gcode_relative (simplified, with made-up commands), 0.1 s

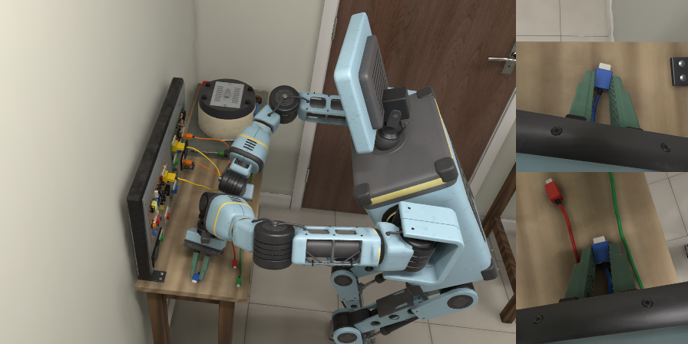R 529 -138 16, -4 -59 -81, -100 7 0, 18. L 610 195 16, 14 58 -80, 97 -24 0, 18. Base. Camera 446 1060 1248, 2 -73 -68, -99 -9 7

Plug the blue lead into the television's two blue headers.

T1 G91 G1 X-0.3 Y-0.4 Z7.0 A0.0 B0.0 C0.0 S0.0
T2 G91 G1 X0.1 Y0.2 Z7.0 A0.0 B0.0 C0.0 S0.0
